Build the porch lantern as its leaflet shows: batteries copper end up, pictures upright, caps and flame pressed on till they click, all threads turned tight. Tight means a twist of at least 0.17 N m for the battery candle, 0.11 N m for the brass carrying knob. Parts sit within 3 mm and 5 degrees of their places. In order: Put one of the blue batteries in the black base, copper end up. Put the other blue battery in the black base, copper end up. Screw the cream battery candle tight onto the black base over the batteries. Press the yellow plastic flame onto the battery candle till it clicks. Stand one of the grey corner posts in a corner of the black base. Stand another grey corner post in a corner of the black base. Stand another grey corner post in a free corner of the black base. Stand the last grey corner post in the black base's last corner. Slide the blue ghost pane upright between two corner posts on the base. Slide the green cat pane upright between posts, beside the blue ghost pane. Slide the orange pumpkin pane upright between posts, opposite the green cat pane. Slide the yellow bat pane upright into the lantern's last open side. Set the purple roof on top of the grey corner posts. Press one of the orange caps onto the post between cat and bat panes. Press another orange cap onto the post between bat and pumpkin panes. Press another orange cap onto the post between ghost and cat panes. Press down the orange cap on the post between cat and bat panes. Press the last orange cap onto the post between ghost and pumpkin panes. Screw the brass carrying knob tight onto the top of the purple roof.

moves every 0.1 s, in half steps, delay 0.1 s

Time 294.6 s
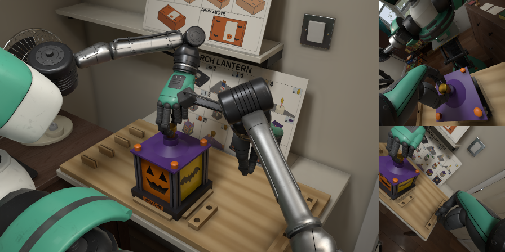C531 R527610395500600501540499591000t515539623i524547625m506549624r490542561l479540554e536595296 L488623452500600500538500593024t516473624i524434625m506434625r490457556l478458551e425581442

hold
hold
L500500500500498500500t500493498i499503499m500503499
Lt500499500i500501500m500501500
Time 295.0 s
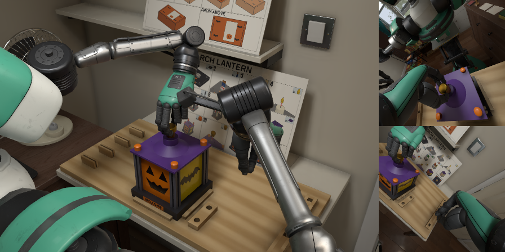C531 R527610395500600501540499591000t515539623i524547625m506549624r490542561l479540554e536595296 L487623452500600500538500593024t516473624i524434625m506434625r490457556l478458551e425581442

Lt500501500i500499500m500499500
L500500500500496500500t500501500i500499500m500498500
L500500500500474500500t500502500i500498500m500498500
L500500500500448500500t500502500i500497500m500497500e447502542
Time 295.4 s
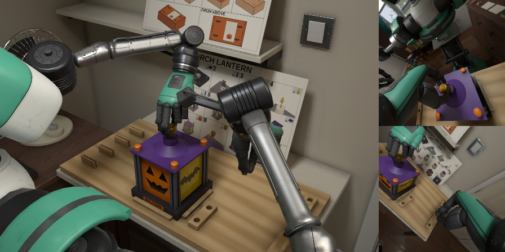C531 R527610395500600501540499591000t515539623i524547625m506549624r490542561l479540554e536595296 L488623452500600500534500594027t515475624i524432625m506432625r490457556l478458551e425581442

L497498501500420500500t500503500i500497500
Ri500503500 L496498501500400500500t500502500m500497500r500501501l500501501e390506564
L496496501499392497500r500501502l501503503
L498496499499390497500r500502506l501502505
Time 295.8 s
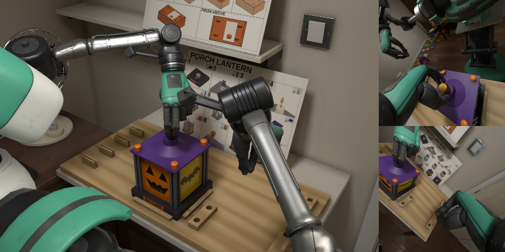C531 R527610395500600501540499591000t515539623i523547625m506549624r490542561l479540554e536596296 L487624452499600501483499599033t515477624i524429625m506429625r490457556l478458551e409581453

Ri501502500 L499496497499390497500r500501504l500501503
L499498497501390498500i500499500l500499504e407452502
L499498497501392498500r500502503l501501504
L501498498499396497500r500502504l501501504e449420469
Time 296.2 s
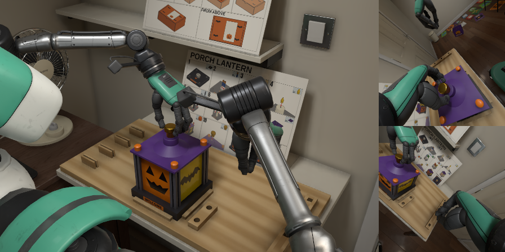C531 R527610395500600501540500591000t515540623i523548625m506549624r490542561l479540554e536596296 L487624452498600501412498548034t515478624i524428625m506428625r490459561l478460556e387576458

L501498498499400497500
L501498496501402498500r500500502
L501498496503404499500r500499501e527388414
L501498498502406501500r500499501
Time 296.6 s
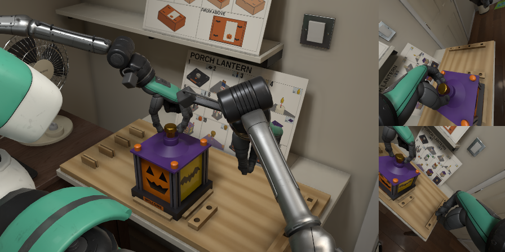C531 R527610395500600500540500591000t515540623i523547625m506549624r490542561l479540554e536596296 L487624451499600499403499478034t515478624i524428625m506428625r490461565l479461559e381557449

L499498502502402501500r500499501e557428413
L499500502502396501500e562470450
L501498503502392501500e565506487
L503496503504390501500e574532511
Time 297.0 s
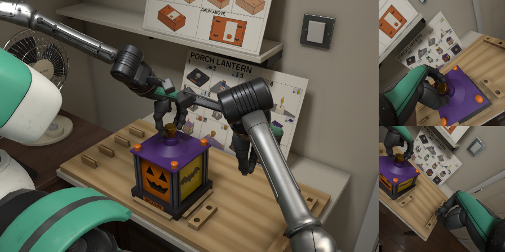C531 R527610395500600501540499591000t515540623i523547625m506549624r490542561l479540554e536595296 L487623451500600499442499418034t515478624i524428625m506428625r490460566l479461559e391543433

L502500501504390501500e583554522
L503500499502390501500e585568525
L501500498499390502500e587566509
L500500500499390502500
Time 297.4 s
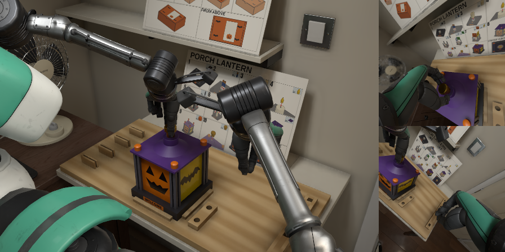C531 R527610395500600501540499591000t515540623i523547625m506549624r490542561l479540554e536595296 L488623451501600499519499402034t515478624i524428625m506428625r490460566l479461559e407552437

L501500498499392502500e580558485
L501500498499392502500e574570490
L498502499499398504500e564546470
L497502501499414504500e554514448
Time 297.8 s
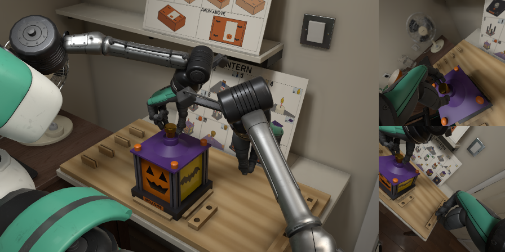C531 R527610395500600501540499591000t515540623i523547625m506549624r490542561l479540554e536595296 L488623451500600499583499444034t515478624i524428625m506428625r490460566l479461559e423565435

L500496500502438501500e539498449
L501496498501468498500
hold
hold
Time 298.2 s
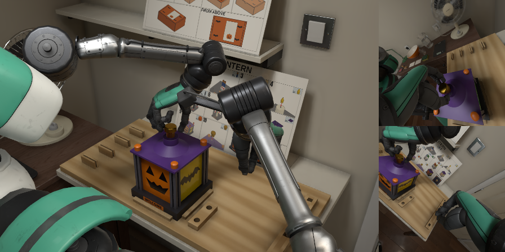C531 R527610395500600501540499591000t515540623i523547625m506549624r490542561l479540554e536595296 L488623451500600500598500479034t515478624i524428625m506428625r490460566l479461559e432567427

hold
hold
L501500498t500499500i500501500m500502500
L501500498502502501500t500496500i500504500m500505500
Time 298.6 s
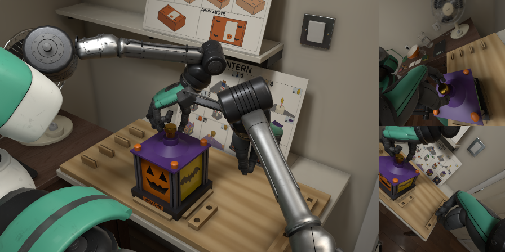C531 R527610395500600501540500591000t515540623i523547625m506549624r490542561l479540554e536595296 L488623452500600499598500479034t515478624i524428625m506428625r490460566l479461559e432567427

hold
Lt500496500i500504500m500505500
Lt500497500i500504500m500500499
L500500500500504500500t500501500i500505500m500499500
L500500500499526502500t500497499i499501499m500503499e487492508
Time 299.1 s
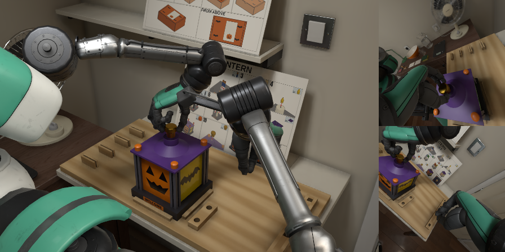C531 R527610395500600501540499591000t515540623i523547625m506549624r490542561l479540554e536595296 L488623451500600500598500478026t515474624i524432625m506433625r490460566l479461559e432567427

L498500499499552502500t500489497i499504498m500507498r500500498l500499498e469486526
L498500499498580499500i499503499r500500497l501500497e451488549
L500498500499598497500t500488497i499505499m500506498r500500497l501500497e437482554
L500498500501606498500t500487497i499506499m500507498r500500497l501500497
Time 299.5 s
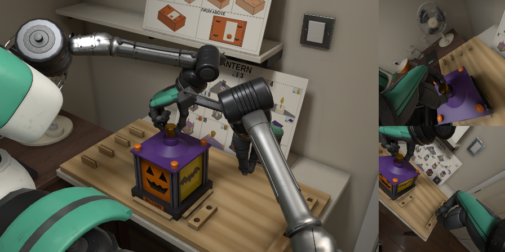C531 R527610395500600501540499591000t515540623i523547625m506549624r490542561l479540554e536596296 L487623451499600499584500446024t516473624i524433625m506434625r490460564l479461558e426565432

L499498497500608500500t500485496i499507498m500508497r500500497
L499498497500608500500t501483495i499508498m500509497r500500497l500500498
L498500499500608500500t501482495r500500497l500500498
L498498499500608500500l500500498
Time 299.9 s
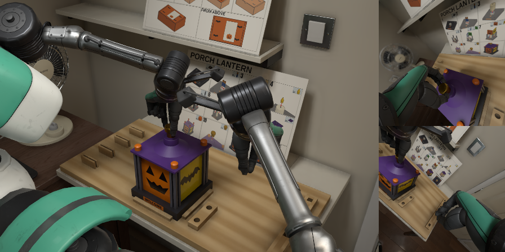C531 R527610395500600501540499591000t515540623i523547625m506549624r490542561l479540554e536596296 L488623451499600500520500402024t516473624i524433625m506434625r490460561l479461555e410560442

L498498499500608500500r500499497l500499498
L497500501498608499500e406528544
L497500501498608499500
L498500499498606499500t500483495r499499499l500499499
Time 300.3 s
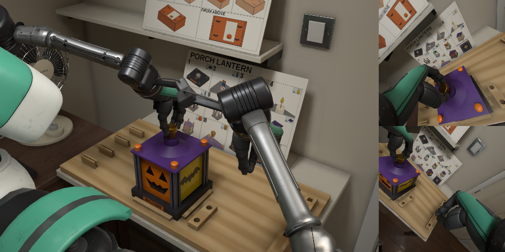C531 R527610395500600501540499591000t515540623i523548625m506549624r490542561l479540554e536595296 L487623451499600500443499417023t516472624i524433625m506434625r491459557l479460552e391563451

L497500501498604499500e445554529
L499500502498600499500
L501500503498598499500r500498499l500499499
L501500503498600499500
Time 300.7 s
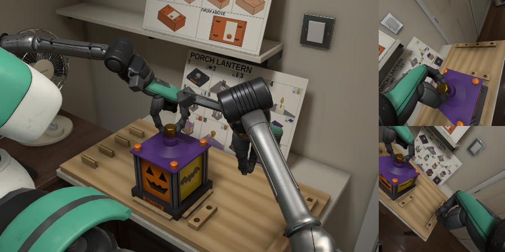C531 R527610395500600501540499591000t515540623i523548625m506549624r490542561l479540554e536596296 L487623451499600501404499471023t516472624i524433625m506434625r490459556l478459551e379574458

L499500502498602499500
L500500500497604501500
L502500501497608501500
L503500499497610501500e599524485
